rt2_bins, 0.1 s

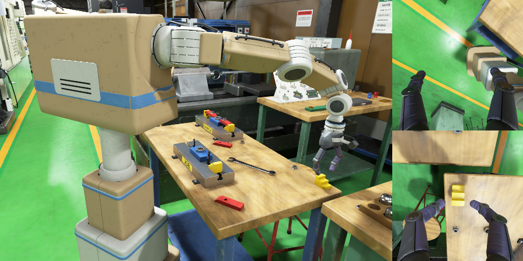R 357 -639 66, -1 0 -100, -81 59 1, 49, tips 0 -33 146, 0 33 147. L 325 398 241, 0 0 -100, 0 -100 0, 126, tips 0 75 146, 0 -74 147. Base. Camera -601 -660 520, 81 46 -35, 50 -87 1

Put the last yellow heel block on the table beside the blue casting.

0 128 128 128 128 128 128 156 128 128 128 128 128 128 128 128 128 128 128 128 0 128 128 128 128 128 128 128 128 128
